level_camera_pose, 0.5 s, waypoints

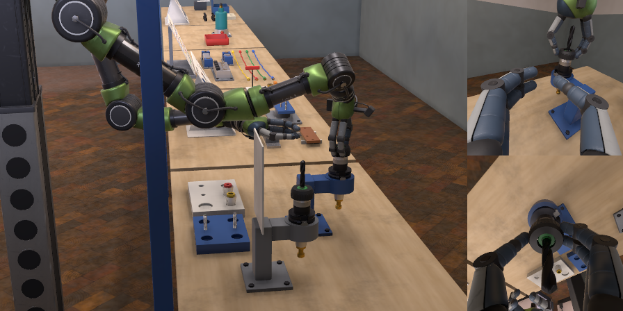R 284 610 1790, -1 100 -1, -43 -2 -90, 43, tips 0 -31 144, 12 29 146, -12 31 146. L 161 610 1920, 90 9 -42, -42 2 -91, 24, tips 0 21 145, 12 -20 146, -12 -20 147. Base. Camera 1640, 0 33 94, 100 1 0
R571653697499600499457498410043t500500500i500500500m500500500 L540652730590509458458502409024t500500500i500500500m500500500 B500500500

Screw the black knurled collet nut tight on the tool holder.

R571652698500600500407500463029t500512498i500492498m500489498 L540652730590509458458503409023
